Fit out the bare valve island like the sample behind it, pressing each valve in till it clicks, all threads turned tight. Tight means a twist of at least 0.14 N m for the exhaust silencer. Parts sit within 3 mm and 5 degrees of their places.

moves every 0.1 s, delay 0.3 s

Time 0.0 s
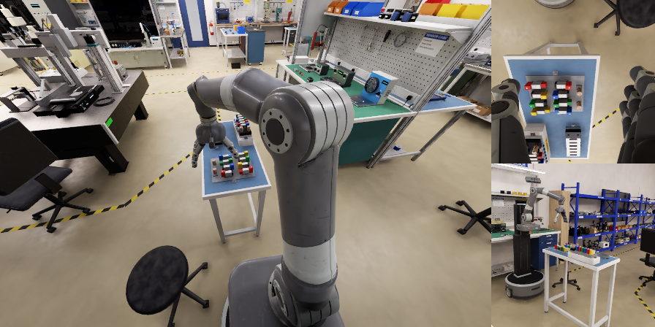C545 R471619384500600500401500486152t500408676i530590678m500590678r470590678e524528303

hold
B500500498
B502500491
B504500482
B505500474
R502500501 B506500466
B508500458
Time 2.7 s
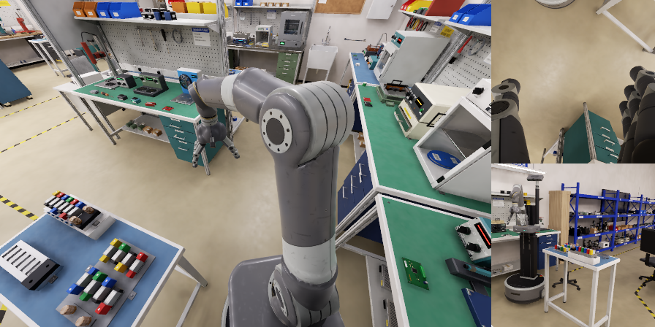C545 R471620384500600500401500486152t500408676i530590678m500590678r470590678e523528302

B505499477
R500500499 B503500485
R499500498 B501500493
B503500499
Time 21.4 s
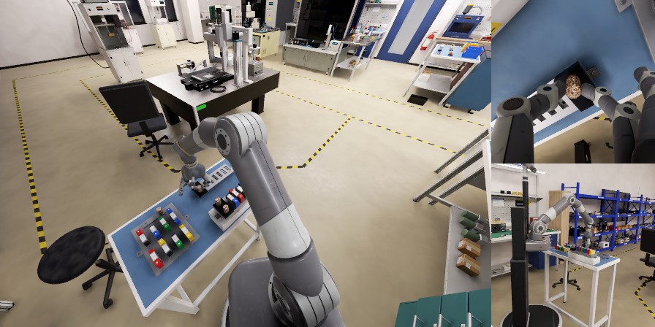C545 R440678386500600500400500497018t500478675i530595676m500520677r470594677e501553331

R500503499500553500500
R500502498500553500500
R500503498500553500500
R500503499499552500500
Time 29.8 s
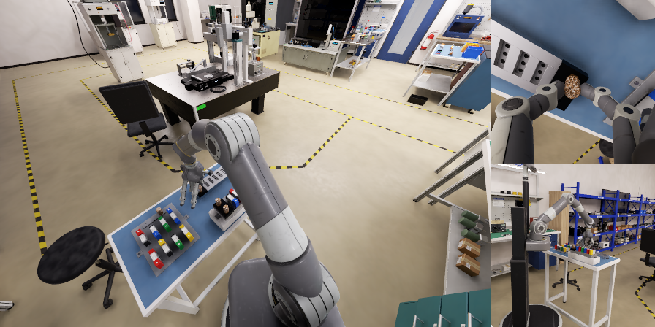C545 R440678386500600500464500407019t500477676i530619662m500519677r470618662e496553327

R500499498500552500500i500492505r500492505
R500500498500552500500i500492505r500492505
R500500498500552499500i500492505r500492505
R500499498500552499500i500492504r500492504
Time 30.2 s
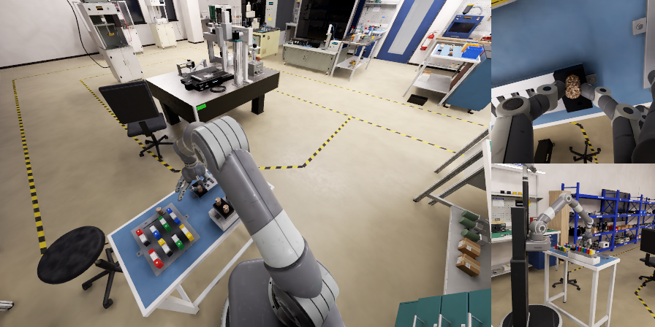C545 R440678386500600500408500462018t500478676i530609668m500519677r470608669e490552322

R500500498500552500500i500492504r500494503
R500500498500552500500e484503486
R500500498500552500500i500496502r500496502
R500500498500552500500
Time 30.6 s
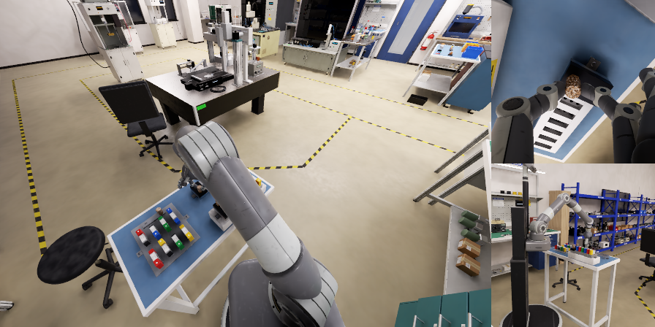C545 R441678386500600500409500540018t500478676i530600674m500520677r470599674e484553317

R500500498500552500500
R499500499500552500500
R499500499499552500500e482511486
R500500499499552500500
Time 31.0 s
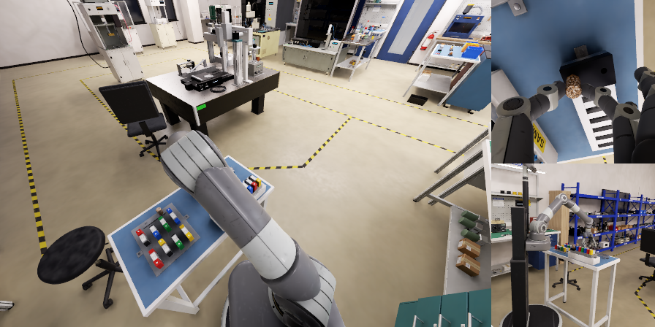C545 R441678386500600500466499594018t500478676i530595676m500520677r470595676e478555311

R499500499500552500500
R500500499500552500500
R500500499500552500500
R500500499500552500500
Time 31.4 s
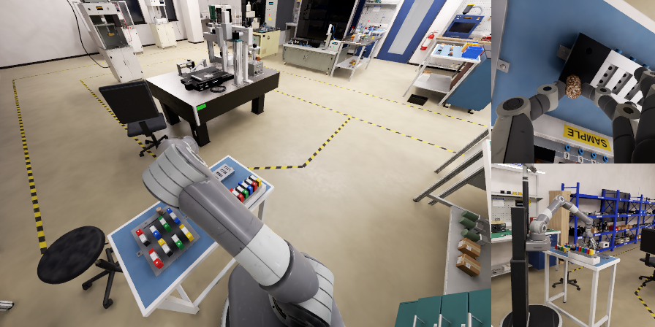C545 R441678386500600500545500589018t500478676i530595676m500520677r470595677e470559306

R500500499500552500500e482518487
R500500499499552500500
R500500499500551500500
R500500499500551500500
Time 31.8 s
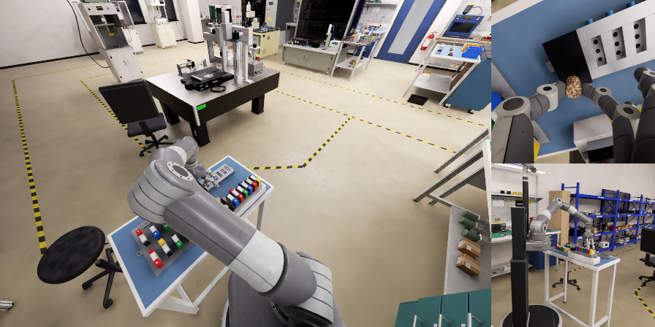C545 R440678386500600501596500529018t500478676i530595676m500520677r470595677e463564300

R500500499500552500500
R500500499500552500500
R500500499500552500500e486524490
R500500499500552500500
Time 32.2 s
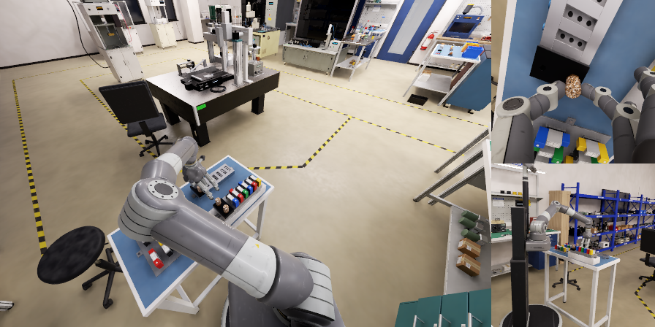C545 R440678386500600500587500451018t500478676i530595676m500520677r470595677e456572295

R500500499500551500500
R501500499500550500500
R501500499500543500500
R501500499500533500500e492523495
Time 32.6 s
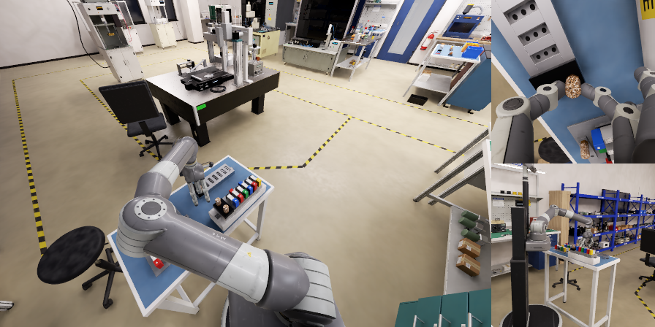C545 R440678386500600500525500403018t500478676i530595676m500520677r470595677e450583291

R501500499500519500500
hold
hold
R500500500500500500500
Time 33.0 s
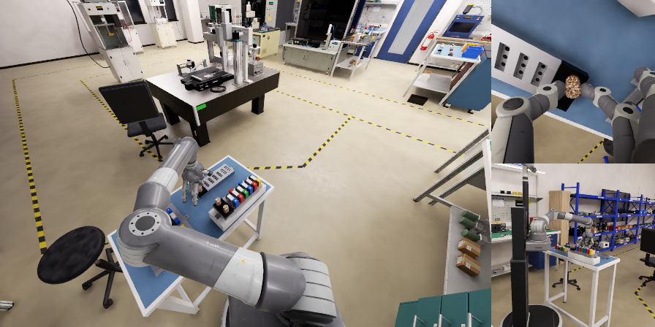C545 R440678386500600500466500406018t500478676i530595676m500519677r470595677e446593288

hold
hold
hold
R500500500500500500500
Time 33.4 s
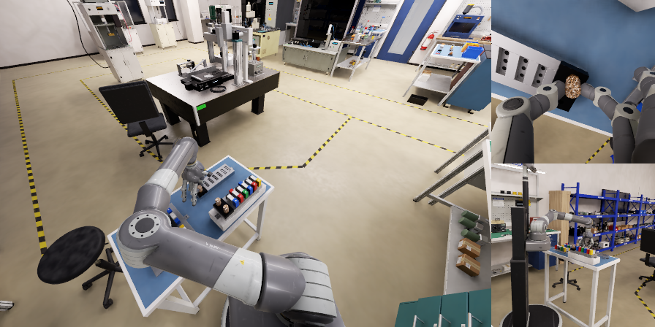C545 R440678386500600500463500407018t500478676i530595676m500519677r470595677e446594288

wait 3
Rt500517493m500477490
R500500499500497500500t500508497m500489496
R501500499500495500500t500499500m500500501
R501500499500491500500t500498500m500502500
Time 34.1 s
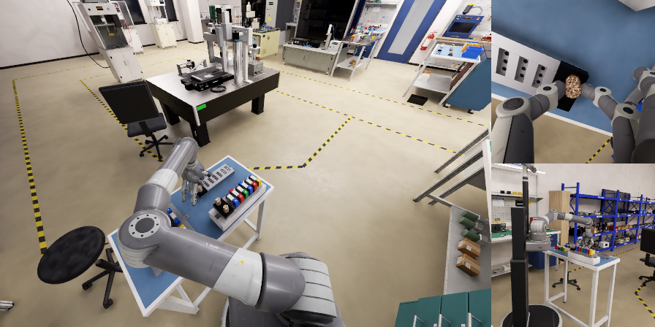C545 R440678386500600500463500407018t500478676i530595676m500519677r470595677e446594288

R501500499500485500500t500498500m500503500
R501501500500470500500t500498500m500503500
R500500500500455500500
R500499500500448500500
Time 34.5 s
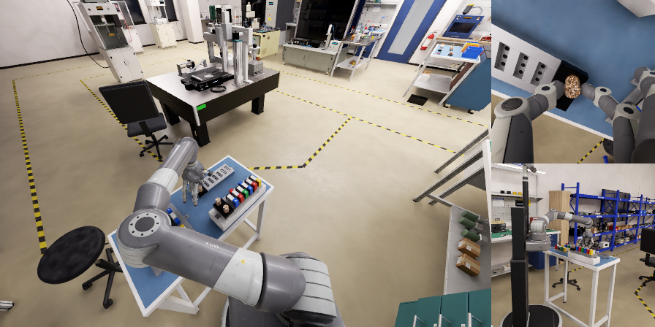C545 R440678386500600500473500404023t500475676i530595676m500521678r470595677e446593288

R501499500500447500500m500501500
R501500500500448500500i500505497r500505497e510479507
R501500501500448500500t500499500i500516492m500501500r500517491
R500500500500448500500i500517491m500501500r500517491
